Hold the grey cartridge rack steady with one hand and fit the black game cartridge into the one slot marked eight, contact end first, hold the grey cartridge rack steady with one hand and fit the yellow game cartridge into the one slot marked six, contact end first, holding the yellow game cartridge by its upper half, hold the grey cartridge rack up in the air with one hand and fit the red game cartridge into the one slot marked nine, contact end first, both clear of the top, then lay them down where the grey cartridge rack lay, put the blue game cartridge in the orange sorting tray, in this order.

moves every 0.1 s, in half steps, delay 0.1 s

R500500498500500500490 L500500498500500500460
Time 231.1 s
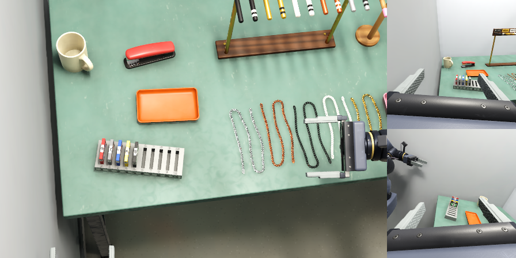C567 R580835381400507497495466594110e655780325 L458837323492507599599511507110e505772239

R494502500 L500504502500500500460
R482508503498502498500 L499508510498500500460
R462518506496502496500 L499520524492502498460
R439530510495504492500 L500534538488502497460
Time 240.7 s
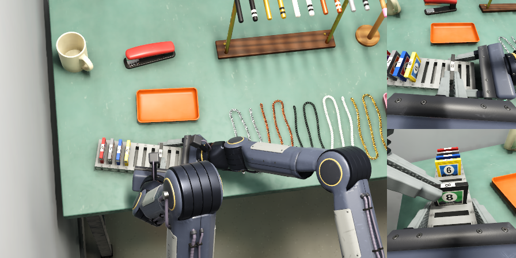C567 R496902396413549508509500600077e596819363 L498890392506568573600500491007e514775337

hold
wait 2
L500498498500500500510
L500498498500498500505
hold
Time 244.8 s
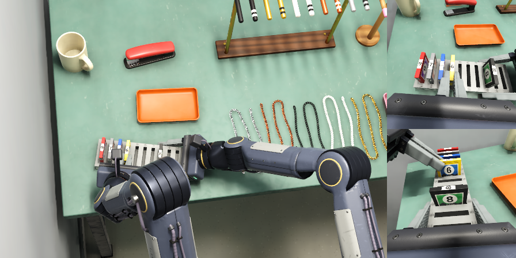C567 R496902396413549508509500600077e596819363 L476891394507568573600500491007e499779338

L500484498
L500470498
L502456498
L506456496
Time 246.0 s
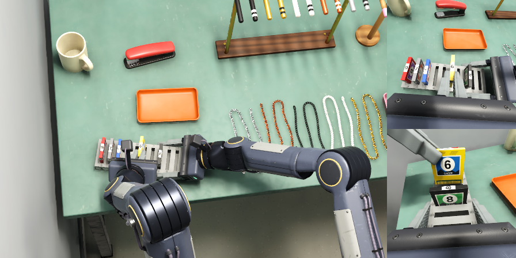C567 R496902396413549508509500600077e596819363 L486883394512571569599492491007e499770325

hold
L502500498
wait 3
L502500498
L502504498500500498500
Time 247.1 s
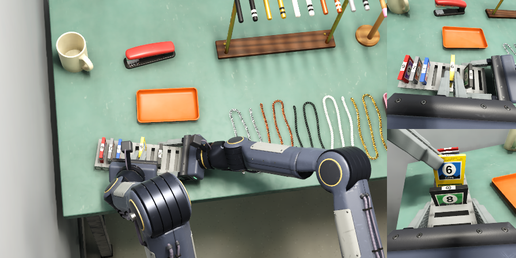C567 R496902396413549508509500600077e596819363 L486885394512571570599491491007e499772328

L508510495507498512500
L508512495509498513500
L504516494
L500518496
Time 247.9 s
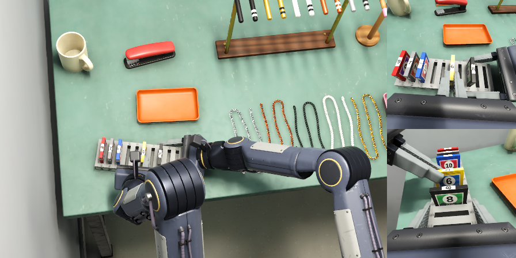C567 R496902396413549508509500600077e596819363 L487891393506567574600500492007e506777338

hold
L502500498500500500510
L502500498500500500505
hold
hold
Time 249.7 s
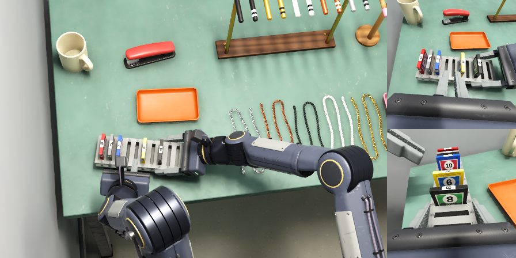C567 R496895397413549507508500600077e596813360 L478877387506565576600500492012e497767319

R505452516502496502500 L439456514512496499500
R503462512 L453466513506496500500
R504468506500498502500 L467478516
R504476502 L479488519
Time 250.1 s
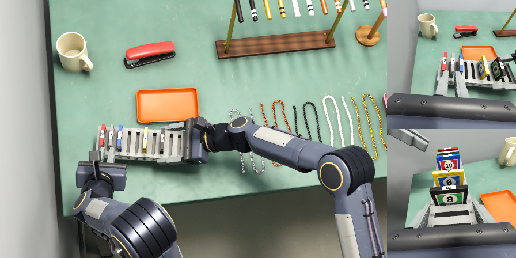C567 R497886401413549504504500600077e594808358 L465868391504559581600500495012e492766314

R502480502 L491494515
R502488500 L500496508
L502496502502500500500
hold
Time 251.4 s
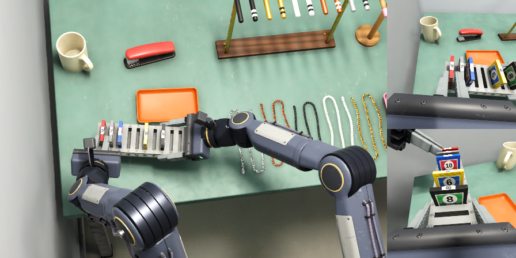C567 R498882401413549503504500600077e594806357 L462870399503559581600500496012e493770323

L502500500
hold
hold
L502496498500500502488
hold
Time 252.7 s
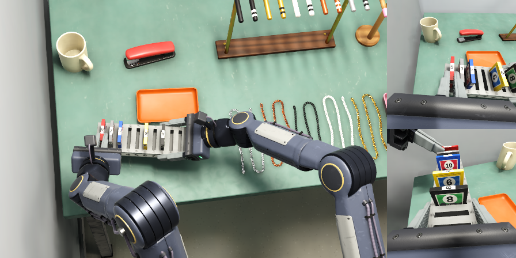C567 R498882401413548503504500600077e594806357 L462870400502559581600501496007e494770323

L502444498e501478452
L502434498
L512438497
L524452495
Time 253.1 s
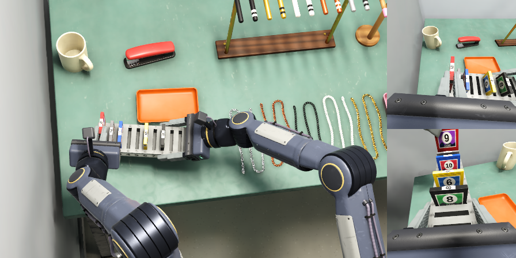C567 R498882401413548503504500600077e594806357 L462859400502559581600501496007e493765312

L550470497
L578486497
L598494496500500498500
L607498495496500494500
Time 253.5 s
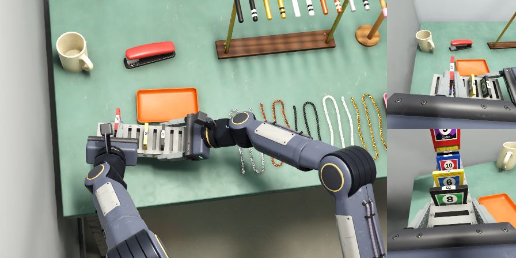C567 R498882401413548503504500600077e594806357 L472852400502559581600501496007e492762300

L611500495495500492500
L609500495495500490500
L592506496495502492500
L570514496496502494500
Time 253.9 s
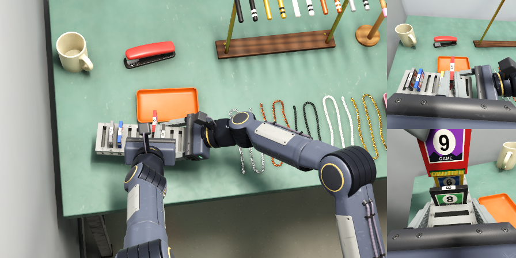C567 R498882401413548503504500600077e594806357 L497852399506561579600494497007e495761296

L542528497498500496500
L520546497e567504558
L504550498e558510564
L500538498e539510550
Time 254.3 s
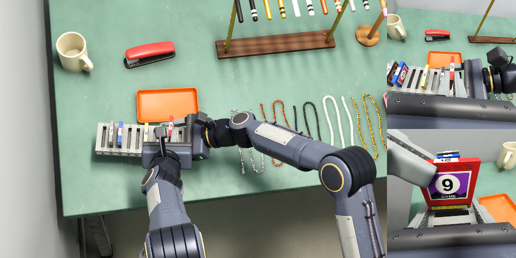C567 R498882401413548503504500600077e594806357 L504858399508562578600492497007e506760304

L500518496e518506527
L502506496
L502500498
hold
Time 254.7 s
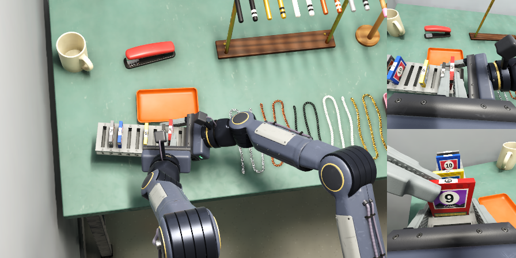C567 R498882401413548503504500600077e594806357 L504864399508562578600492496007e512762311

hold
hold
L502496498
L502494498
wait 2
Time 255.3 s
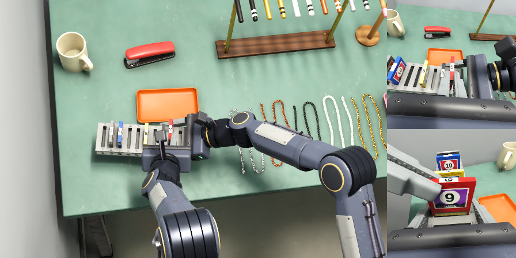C567 R498882401413548503504500600077e594806357 L504863399508562578600492496007e511762310

hold
L502502498
L502504496500498500500
L500504498
L498502502
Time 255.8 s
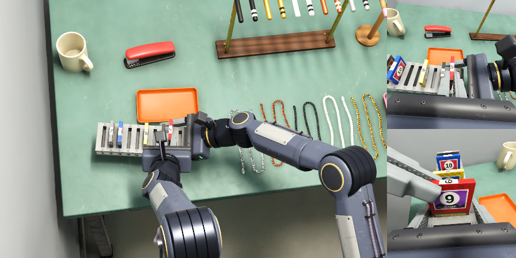C567 R498882401413548503504500600077e594806357 L504864399507562578600492497007e512762311

L502504500504500504500
L506508494507500508500
L508510493507500512500
L508512495507500512500
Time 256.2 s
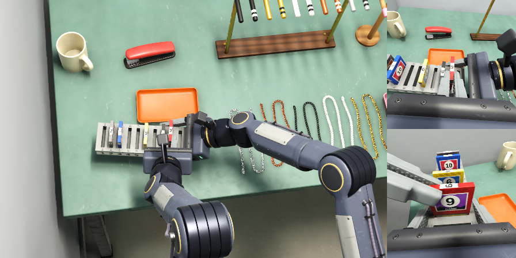C567 R498882401413549503504500600077e594806357 L504866399505560580600496497007e517763314

L504516496
L502518496502500502500
L500516498
L500512498
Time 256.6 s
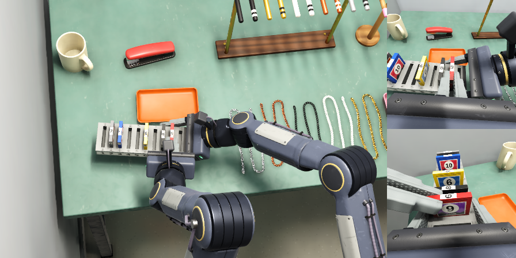C567 R498882401413548503504500600077e594806357 L505869398502558581600501497007e526766320

L502506498
hold
hold
hold
L500498498500500500510
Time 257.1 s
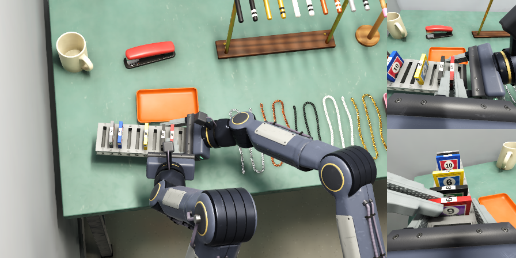C567 R498882401413549503504500600077e594806357 L505871398502558581600501497007e527768322

L500498498500500500505
hold
hold
hold
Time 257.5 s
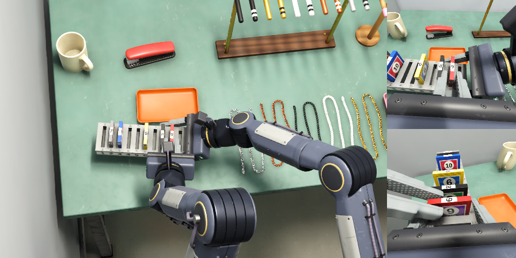C567 R498882401413548503504500600077e594806357 L505871398502558581600501497017e527768322

hold
L502496494
L503492488
L501484478
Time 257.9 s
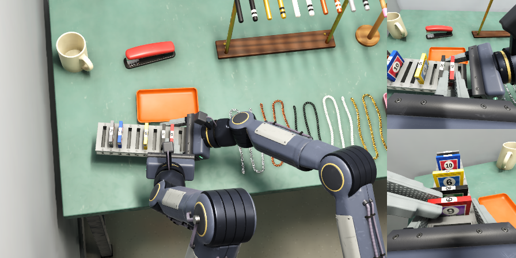C567 R498882401413548503504500600077e594806357 L505871398502558581600501497012e527767322

L500478470
R500504496 L494482464
R500516494 L482492463
R499528490500502500500 L458508469498502500500
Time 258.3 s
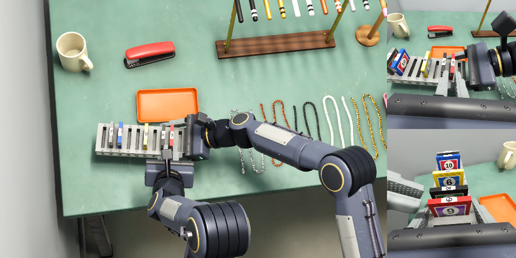C567 R498883401413548503504500600077e594806357 L504867391502558581600501497012e524764315

R497536486500504500500e498520508 L431526478494504500500
R495542480500506502500 L413538483488506501500
R495544476500506502500 L405542482486506501500e431522544
R497540480 L411540488488506501500e447526551
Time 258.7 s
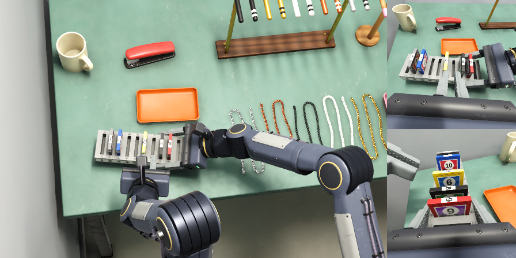C567 R497892398413548506507500600077e595810359 L488874387505563578600501493012e511765318

R499538486500502500500 L420538495490504501500e460532556
R500534492 L438536504
R502524496 L461534512498500500500
R502514498 L481528515
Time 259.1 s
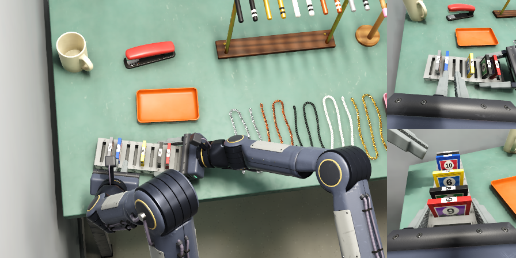C567 R496900396413549507509500600077e596817362 L473882387506567574600500491012e502771329

R502508498 L493520512
R502502498 L500510506
R502500498
hold
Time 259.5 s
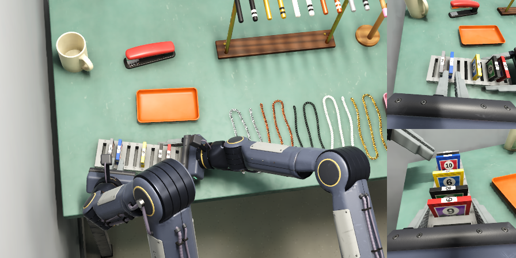C567 R496902396413549507509500600077e596819362 L471887389506568573600500491012e501777336

hold
L500500502
L500504508498500502500
L501512516
L503516520
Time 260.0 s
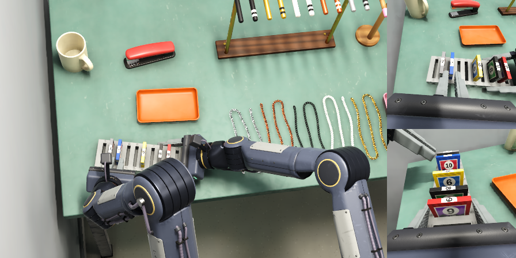C567 R496902396413549507509500600077e596819362 L471887391506568573600501491012e501777337

L503516516
L503512512
hold
hold
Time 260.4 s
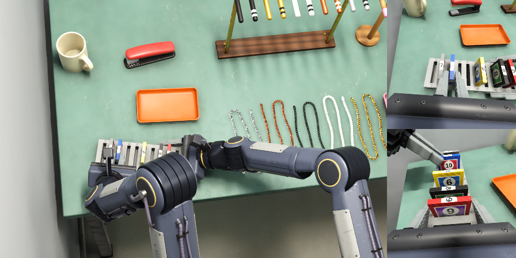C567 R496902396413549507509500600077e596819362 L471890394506568573600501491012e502781341

L502498498
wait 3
R502500498500500500523 L502498498500500500488
hold
hold
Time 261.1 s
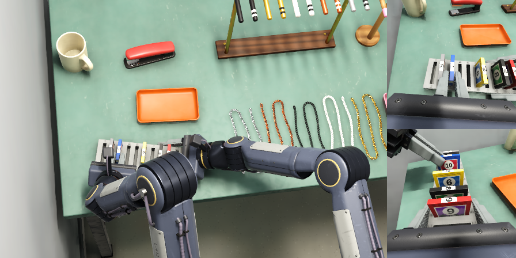C567 R496902396413549507509500600077e596819362 L471891395506568573600501491012e502781342

hold
hold
hold
hold
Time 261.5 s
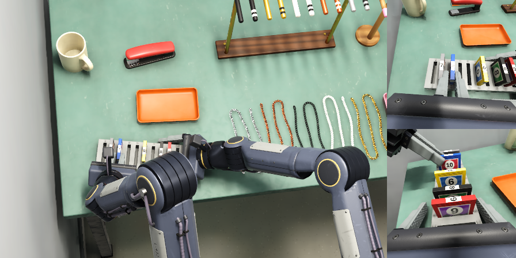C567 R496902396413549507509500600100e596819362 L471891395506568573600501491012e502781342

hold
R508494498 L502492498
R518488497 L502484498
R540476494 L502472498
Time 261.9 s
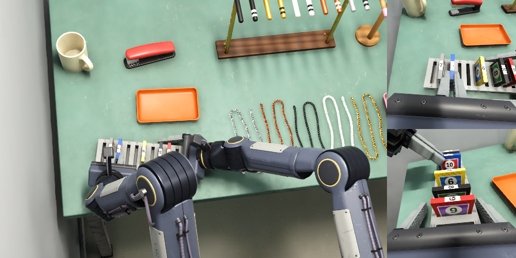C567 R496902396413549507509500600100e596818362 L471891395506568573600501491007e502781341

R565464492 L500460498
R579452491 L502448498e505466456
R585444491 L502434498e504458440
R581444493 L506428502e502456432
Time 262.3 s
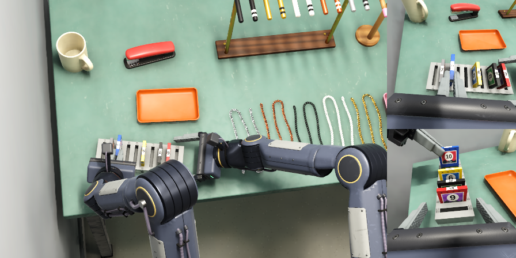C567 R506896395413549508509500600100e607810361 L471885395506568573600501491007e502775334

R567452492 L513434513502502500500e502466442
R550464495 L530454534500506500500e512484473
R534474496 L546476559500508500500
R518484497 L559492578500512500500
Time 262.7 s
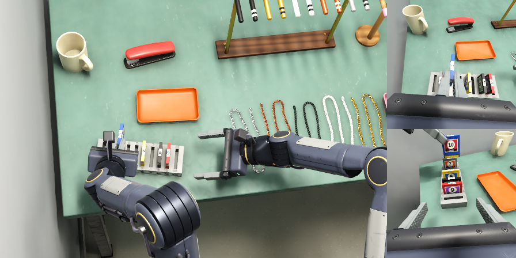C567 R522886394413549508509500600100e617799356 L473871397507568573600501490007e503767322

L567496584500514500500
L569496586502514500500
L571498587502514500500e541532551
L565508582500514500500e541538555
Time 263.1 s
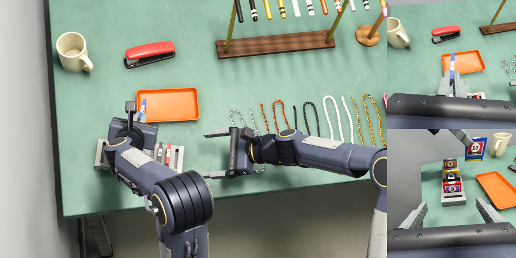C567 R525883393413549507509500600100e618797355 L487869416514569572598501480007e510771330

L558522574500512500500e531544556
L543540557502510498500e517546555
L526554534502506498500
L511552513502504500500
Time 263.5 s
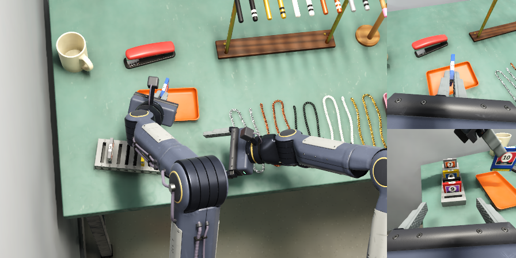C567 R525883393413549507509500600100e618797355 L500874432521569570596500471007e517780342

L504540502
L500520498
hold
L500500496
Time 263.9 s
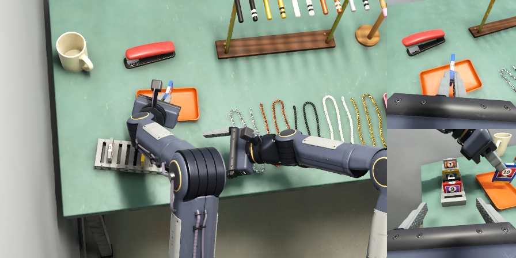C567 R525883393413549507509500600100e618797355 L501883434522568570595501469007e516785347

hold
hold
L500508496
L500520494
L500528494
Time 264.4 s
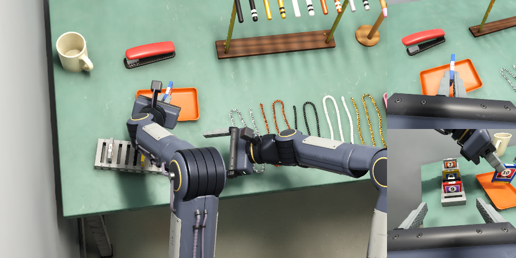C567 R525883393413549507509500600100e618797355 L501884434522568570595501469007e516786348

L502530494500500498500
L502524494
L500516494
hold
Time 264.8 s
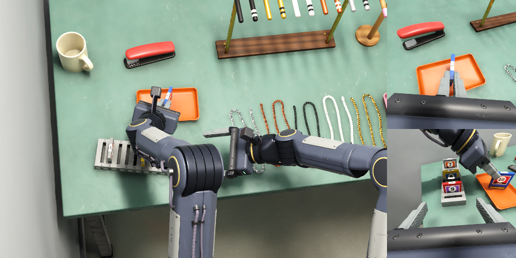C567 R525883393413549507509500600100e618797355 L501890433522568570595500470007e516789351

hold
L500500498500500500517
hold
hold
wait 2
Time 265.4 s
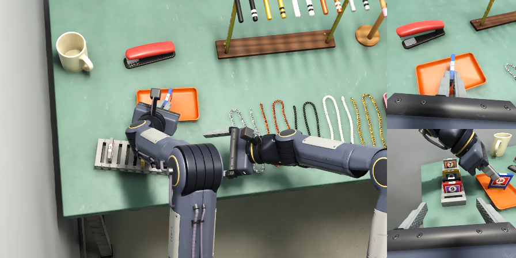C567 R525883393413549507509500600100e618797355 L501891433523568570595500469012e515790351

L502498498
L502496496
L499488488
L495478480
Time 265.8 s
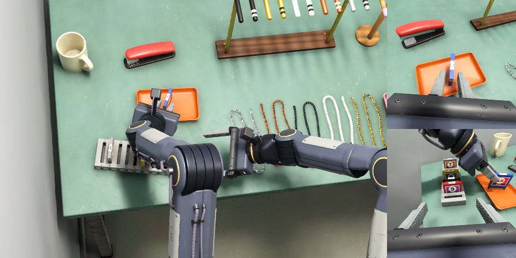C567 R525883393413549507509500600100e618797355 L501891433523568570595500469024e515790351

L490460463e500466470
L487442451
L487424451
L488416461
